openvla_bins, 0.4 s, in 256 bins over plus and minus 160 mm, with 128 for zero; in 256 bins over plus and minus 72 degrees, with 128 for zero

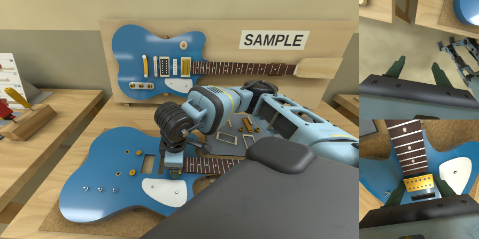R -12 152 417, 0 71 70, -5 70 -71, 76. L -464 257 127, 0 71 70, 100 5 -5, 70. Base. Head -32 45. Camera 1303, 0 -71 -71

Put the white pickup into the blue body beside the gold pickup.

130 114 115 128 128 128 177 128 128 128 128 128 128 160 128 128 128 128 128
